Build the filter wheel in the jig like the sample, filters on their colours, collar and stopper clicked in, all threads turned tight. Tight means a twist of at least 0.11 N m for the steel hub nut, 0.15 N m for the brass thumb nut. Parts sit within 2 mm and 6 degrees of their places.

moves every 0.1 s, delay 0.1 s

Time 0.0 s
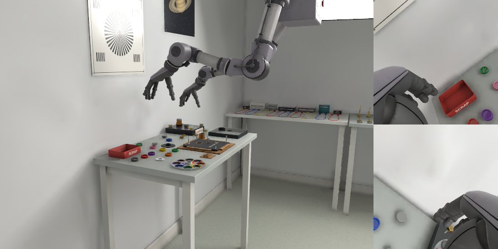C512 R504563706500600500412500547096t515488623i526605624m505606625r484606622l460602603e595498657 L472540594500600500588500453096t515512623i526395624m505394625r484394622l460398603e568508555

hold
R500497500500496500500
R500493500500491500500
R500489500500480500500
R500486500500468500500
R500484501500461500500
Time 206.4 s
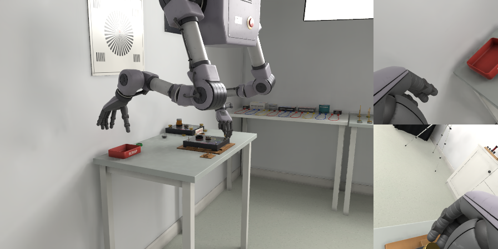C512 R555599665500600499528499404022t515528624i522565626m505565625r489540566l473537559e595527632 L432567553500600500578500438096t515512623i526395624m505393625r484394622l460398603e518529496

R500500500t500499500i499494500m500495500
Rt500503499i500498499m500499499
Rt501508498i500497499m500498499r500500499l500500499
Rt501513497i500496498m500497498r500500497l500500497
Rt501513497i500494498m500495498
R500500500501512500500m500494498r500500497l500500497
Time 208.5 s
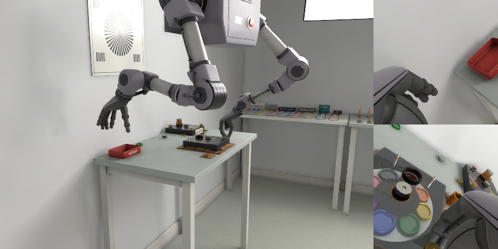C512 R554599665500600499426501567016t515531624i522562625m505562625r488542556l472540551e626509605 L432567553500600500578500438096t515512623i526395624m505393625r484394622l460398603e518529496

R499501501501550499500
R499500501501556499500
R500500501501558499500
R500500501501559499500
R500500501501559499500
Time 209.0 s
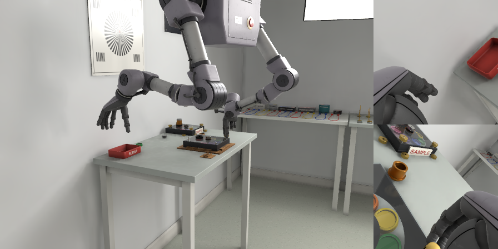C512 R554599665499600499513501599016t515530625i522561625m505562625r488542556l472540551e608520587 L432567553500600500578500438096t515512623i526395624m505393625r484394622l460398603e518529496

R500500501500559499500
R500500501500560499500
R500500501500558499500
R500500500499542498500
R500500500499518498500
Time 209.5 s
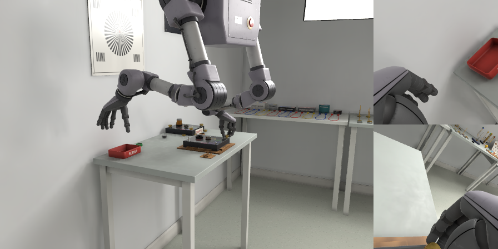C512 R555599666499600501592501539016t514530625i522561625m505562625r488542556l472540551e584532593 L431567553500600500578500438096t515512623i526395624m505393625r484394622l460398603e518529496

R500500500
hold
Rt503511497r500501500l500501499
R500500500500499500500t501505499i500498500m500497499
R500500500500497500500t499500500i500501500m500501500r500499500l500499500
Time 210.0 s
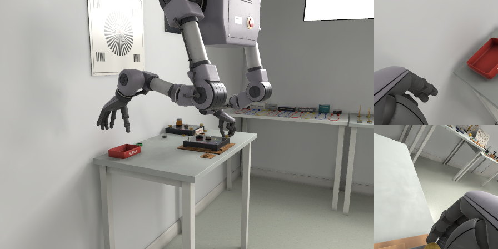C512 R555599666500600500595500531017t515530625i522561625m505562625r488543556l472540551e581534597 L432567553500600500578500438096t515512623i526395624m505393625r484394622l460398603e518529496

R500499500500493500500t500499500r500499500l500499501
R500499500500488500500i500501500m500501500
R500499500500474500500t500499500i500501500m500501500
R499499500500457500500t500498500i500502500m500502500
R500499499500447500500t500496500i500503500m500503500
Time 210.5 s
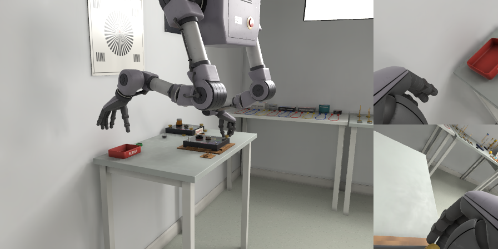C512 R554599666500600500582500558021t514528625i522563626m505564626r488542556l472539552e585532593 L431567553500600500578500438096t515512623i526395624m505393625r484394622l460398603e518529496

R501499498500444501500
R500499499500444501500t500499500i500502500r500499503l500499502
R500499499500442501500t500501500r500499505l500499504
R500499499500443501500i500501500r500499505l500498505
R500499499500443501500r500499506l500499505
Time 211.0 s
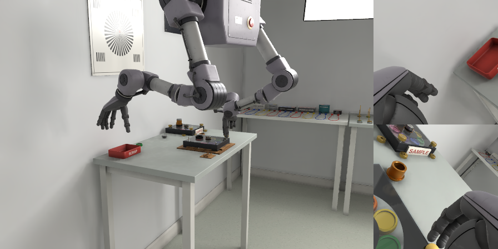C512 R554599665501600499484501599026t514526625i522566626m505567626r489541560l473538555e611518589 L432567553500600500578500438096t515512623i526395624m505393625r484394622l460398603e518529496

R500499499500446501500t501501500r500499505
R501499500500450501500r500500504l500500502
R500499500500454501500r500500502
R500500500500455501500l500500501
R500500500499456501500
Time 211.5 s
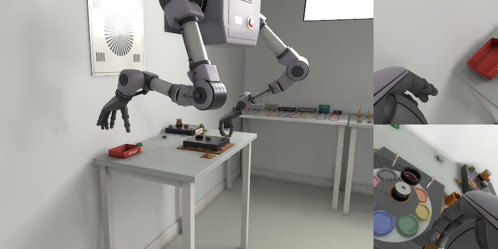C512 R554598665501600501417500556025t515526625i522567626m505567626r489540566l473537559e626509604 L432567553500600500578500438096t515512623i526395624m505393625r484394622l460398603e518529496

R501500500499455500500
R501499500499454500500
R500499500499452500500
R500499500498448500500
R499499500498444500500
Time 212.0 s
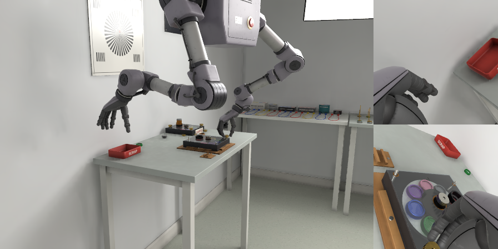C512 R555599665501600502403501476025t515526625i522567626m505567626r489540566l473537560e629500633 L432567553500600500578500438096t515512623i526395624m505393625r484394622l460398603e518529496

R499498500498442500500
R500499500498444500500
R500500500499443500500
R500501501499444499500
R500502501499444498500
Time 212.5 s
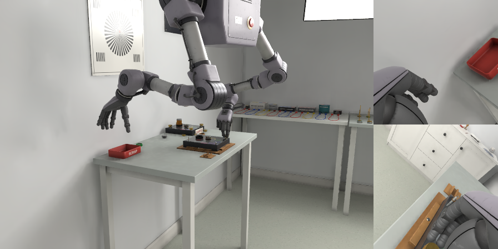C512 R555599665499600501471501404025t515526625i522567626m505567626r489540566l473537560e613514639 L432567553500600500578500438096t515512623i526395624m505393625r484394622l460398603e518529496

R499501500499449499500
R499500499499470499500
hold
hold
hold
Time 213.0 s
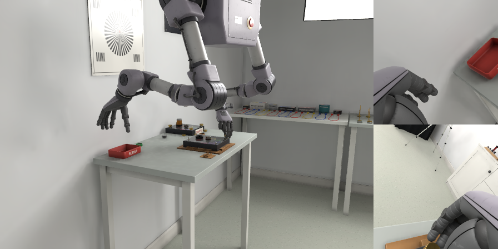C512 R555599665499600499528500404025t515526625i522567626m505567626r489540566l473537560e596527632 L432567553500600500578500438096t515512623i526395624m505393625r484394622l460398603e518529496

Rt500504500i500497500m500497500
Rt500507500i499494500m500494500
hold
R500500500t500501499i499494499m500494499
Rt500506498i500497499m500497499
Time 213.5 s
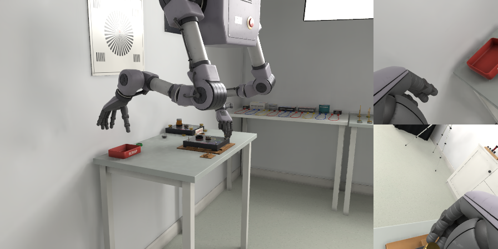C512 R555599665500600499528499404018t515529625i522562626m505563626r489540566l473537560e595527632 L432567553500600500578500438096t515512623i526395624m505393625r484394622l460398603e518529496

Rt501511497i500496499m500496498r500500498l500500498
Rt501516496i500495498m500495497r500500497
Rr500500497l500500497
R500500500500507500500t501514496r500500497
R500500499501528500500r500500497l500500498
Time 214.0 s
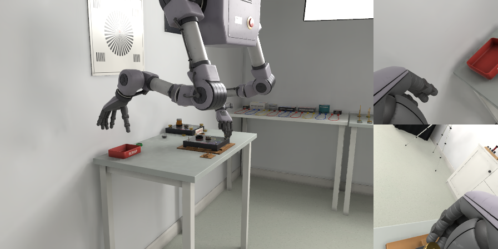C512 R555599665500600499527500404016t515531625i522562625m505562625r489540563l473538557e595527632 L432567553500600500578500438096t515512623i526395624m505393625r484394622l460398603e518529496

R500500499501548500500m500494498r500500497l500500498
R500500499500557500500
R499500499499559501500i499494498r500501497l500501498
R499500499500559501500
R499500499500560501500t503513496r500501498l500501498
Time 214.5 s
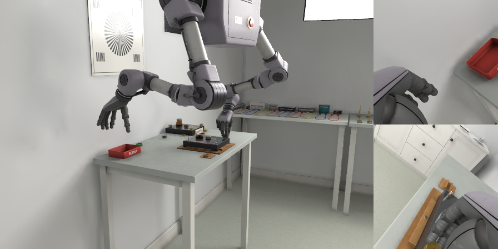C512 R555599665501600500442501418016t514531625i522562625m505562625r488541558l473538554e614513639 L432567553500600500578500438096t515512623i526395624m505393625r484394622l460398603e518529496

R499500499500558501500
R499500500501556501500r500501499l500501498
R499500500501553501500
R499500499501548502500
R499500500501545501500
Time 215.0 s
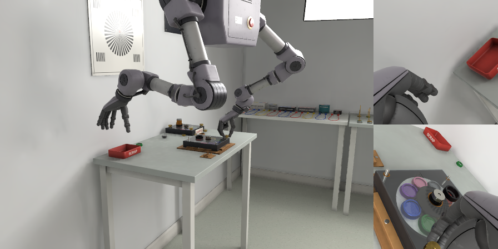C512 R555599665501600499400501505016t516531624i522562625m505562625r488542556l472539551e629501630 L432567553500600500578500438096t515512623i526395624m505393625r484394622l460398603e518529496

R499500500501544500500
R498500500502544500500
R498500500502545500500
R498500500501546500500
R498500501501549499500
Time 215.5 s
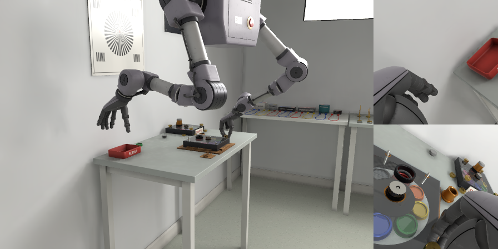C512 R555599665500600499435501576016t515531624i522562625m505562625r488542556l472539551e624510601 L432567553500600500578500438096t515512623i526395624m505393625r484394622l460398603e518529496

R499500501501553499500
R499500501501558499500
R499500502501559499500
R500500502501558499500
R500499502501559499500
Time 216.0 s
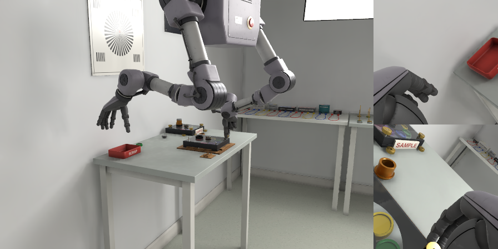C512 R554600665499600499527501596016t515531624i522562625m505562625r488542556l472539551e604523586 L432567553500600500578500438096t515512623i526395624m505393625r484394622l460398603e518529496

R500499501500559499500
R500500501500558499500
R500499501500548498500
R500499501499526498500
hold
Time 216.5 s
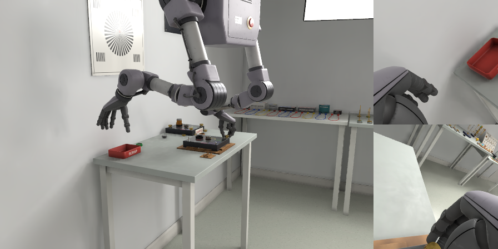C512 R555599666500600501594500533016t515531624i522562625m505562625r488542556l472539551e583533595 L431567553500600500578500438096t515512623i526395624m505393625r484394622l460398603e518529496

hold
hold
R500499500500498500500t501507498i500497499m500497498r500501500
R500499500500496500500t500501500i500499500m500499500r500501500
R500499500500492500500t500499500i500501500m500501500r500499500
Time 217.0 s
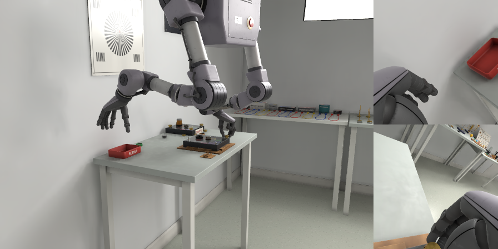C512 R555599665500600500594500533017t515530624i522562625m505562625r488543556l472539551e582534596 L432567553500600500578500438096t515512623i526395624m505393625r484394622l460398603e518529496

R500498500500485500500r500499500
R500498500500469500500t500499500i500501500m500501500
R499499500500453500500i500501500m500501500
R500499499500445500500t500497500i500503500m500503500
R501499499501443501500
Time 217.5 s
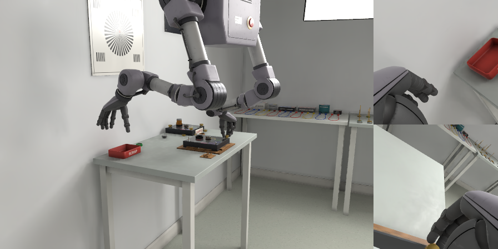C512 R554599666501600499564500577021t515528625i522564625m505564626r488542556l472539551e589530589 L431567553500600500578500438096t515512623i526395624m505393625r484394622l460398603e518529496

R500499499500443501500
R500500498500444501500r500499504l500499504
R500500499500443501500t500501500i500501500r500499505
R501500499500444501500r500499506l500499505
R500499500500448501500r500499506l500499504
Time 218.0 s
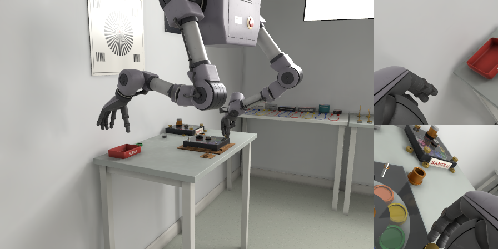C512 R554599665501600500467500594025t515526625i522566625m505567626r489541561l473538555e613518589 L432567553500600500578500438096t515512623i526395624m505393625r484394622l460398603e518529496

R500499499500453501500l500499504
R500499500499455501500
R501500500499456501500
R501500501499456501500
R501500500499456500500
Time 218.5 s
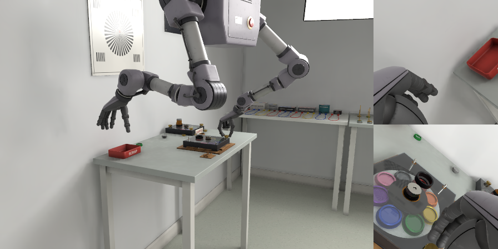C512 R555599665500600501407500537025t515527625i522567625m505567626r489540566l473537559e628507611 L432567553500600500578500438096t515512623i526395624m505393625r484394622l460398603e518529496

R500499499499454500500
R500499499499451500500
R500499500498447500500
R500499500498444500500
R499498500498444500500
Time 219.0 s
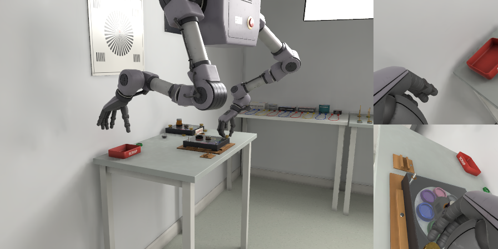C512 R555599665500600501418501442025t515527625i522567625m505567626r489540566l473537559e624503639 L432567553500600500578500438096t515512623i526395624m505393625r484394622l460398603e518529496

R500499500499442500500
R500501501499443499500
R500502501499443499500
R500502500499444498500
R500501500499456498500
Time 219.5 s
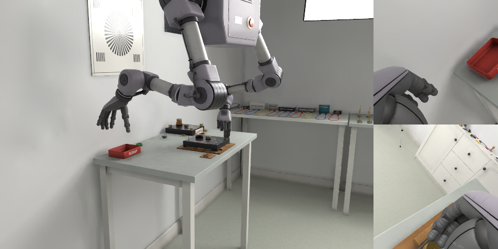C512 R555599665498600501498501400025t515527625i522567625m505567626r489540566l473537559e606519637 L431567553500600500578500438096t515512623i526395624m505393625r484394622l460398603e518529496

R499499499499477498500
hold
hold
hold
Rt500505499i500497500m500496499
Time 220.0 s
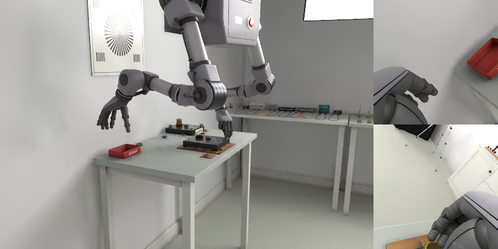C512 R555599665500600500528500404025t515527625i522567625m505567626r489540566l473537559e595527632 L432567553500600500578500438096t515512623i526395624m505393625r484394622l460398603e518529496

Rt500506499i500496500m500494499
Rt500505500i500496500
Rt500499500i500496500m500498500
Rt500501500i500499500
Rt501506498i500498499m500498499l500500499
Rt501512497i500497499m500496498r500500497l500500497
hold
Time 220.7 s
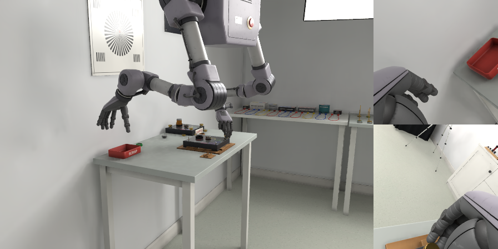C512 R555599665500600500528500404018t515530624i522563625m505562625r489540565l473537558e595527632 L432567553500600500578500438096t515512623i526395624m505393625r484394622l460398603e518529496

R500501500500513500500i500496499m500496499r500500497l500500497
R500501499500535500500r500500497l500500498
R501500499500552500500t501508498m500497499l500500498
R500500499500558501500t501509498m500496499r500500497l500500498
R500500499500560501500t502510497m500496498r500501497l500501498
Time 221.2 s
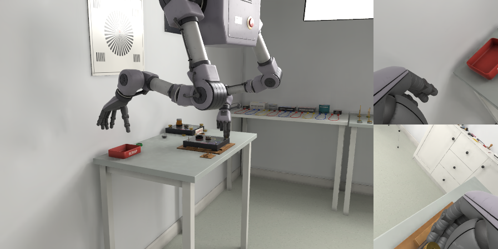C512 R555599665501600500475500403017t514530624i522563625m505562625r489540560l473537555e606520637 L431567553500600500578500438096t515512623i526395624m505393625r484394622l460398603e518529496

R500500499500559501500t502511497i500495498m500495498l500501498
R499501499500558501500r500501498l500501498
R499501499501558501500r500501498
R499500499501557501500l500501499
R499500499501551501500
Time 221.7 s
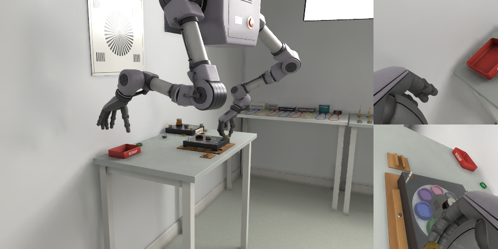C512 R555599665501600500403501475016t514531624i522563625m505562625r488541557l473539552e626502637 L432567553500600500578500438096t515512623i526395624m505393625r484394622l460398603e518529496

R499500500501546501500t502511497r500501499l500501499
R499500500501545501500
R499500500501544501500
R498500500501544500500
R498500500501545500500
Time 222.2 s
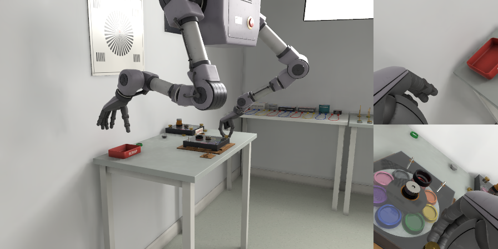C512 R555599665500600499421501562017t515531624i522563625m505562625r488543555l472540551e626509605 L432567553500600500578500438096t515512623i526395624m505393625r484394622l460398603e518529496

R498500500502544500500
R498501501502549500500
R499501501501554500500
R499500501501558499500
R499500502501558499500
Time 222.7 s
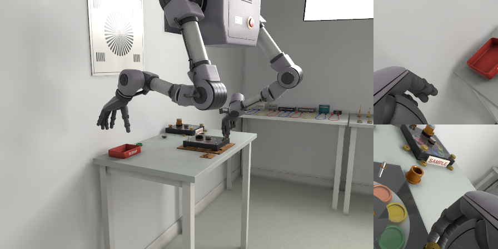C512 R555600665500600500500500600017t515531624i522563625m505561625r488543555l472540551e608520587 L432567553500600500578500438096t515512623i526395624m505393625r484394622l460398603e518529496

R499500502500560499500
R500500502500559499500
R500500501500558499500
R500500501500558499500
R500499501500545499500
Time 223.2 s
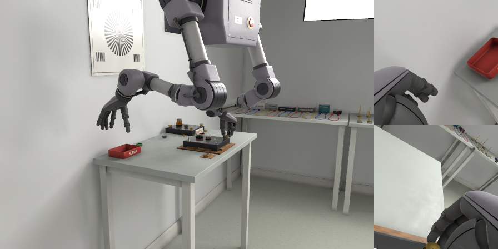C512 R555600665499600500582501557017t514530624i522563625m505561625r488543555l472540551e589530589 L432567553500600500578500438096t515512623i526395624m505393625r484394622l460398603e518529496

R500499501500521498500
hold
hold
Rt503511497i500495499
R500500501500498500500t501505499i500498500m500498500
R500500501500496500500t499500500i500500499m500501500
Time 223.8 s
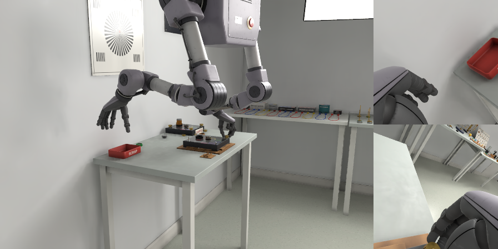C512 R555600665500600500595499531017t514530624i522563625m505561625r488543555l472540551e581534596 L431567553500600500578500438096t515512623i526395624m505393625r484394622l460398603e518529496

R500499501500492500500t500499500i500501500
R500498500500485500500
R500498500500469500500t500499500i500501500m500501500
R499499500500453500500t500499500i500502500m500501500
R500499499500445500500i500501500
